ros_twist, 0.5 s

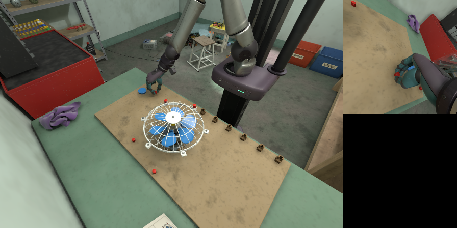R 387 -298 40, 0 0 -100, 87 -49 0, 7, tips 15 34 124, 24 57 125, 6 54 125, -10 41 57, -21 41 52. Base. Camera 795 263 626, -45 -48 -76, -70 71 -3

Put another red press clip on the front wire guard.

twist: {linear: {x: 0.059, y: 0.051, z: 0.127}, angular: {x: 0.00, y: -0.01, z: 0.32}}
gripper: {position: 0.000}
thumb: {thumb_x: 0.000, thumb_y: 0.000, thumb_z: 0.000}
index: {index_x: 0.000, index_y: 0.000, index_z: 0.000}
middle: {middle_x: 0.000, middle_y: 0.000, middle_z: 0.000}
ring: {ring_x: 0.000, ring_y: 0.000, ring_z: 0.000}
little: {little_x: -0.001, little_y: 0.003, little_z: -0.003}
cmd_vel: {linear: {x: 0.000, y: 0.000}, angular: {z: 0.000}}
